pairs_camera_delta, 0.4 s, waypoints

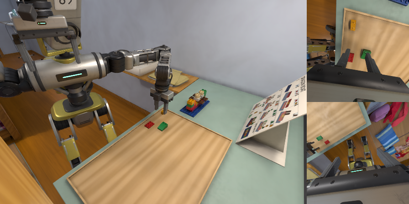R -290 -117 446, -1 83 56, -83 30 -47, 110. L 39 40 793, -1 83 56, 76 37 -54, 46. Base. Camera 563, 1 -83 -56

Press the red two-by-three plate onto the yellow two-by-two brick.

R: position x=+0 y=+0 z=+0 | L: position x=-55 y=+41 z=-8 rotation rx=+0.1 ry=-0.4 rz=-0.2 | base forward=+0 left=+0 turn_left=+0.0
